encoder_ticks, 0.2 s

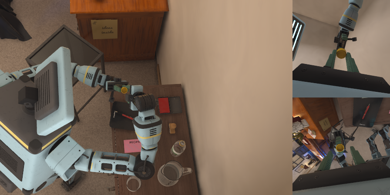R joints 111 61 -44 107 116 -95 100, 448 -256 395, 20 59 -79, -64 -53 -56, 56. L joints 92 -6 -83 62 -143 -64 73, 462 -211 350, -20 -60 77, 75 -60 -27, 31. Torso joints 426. Camera -26 -599 1754, 35 18 -92, 63 -77 9
3312,2742,1544,3263,3367,970,3185,56,3090,1977,1105,2751,426,1320,2875,31,426

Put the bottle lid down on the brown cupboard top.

3308,2736,1541,3270,3360,979,3192,51,3089,1977,1105,2750,426,1320,2875,25,426
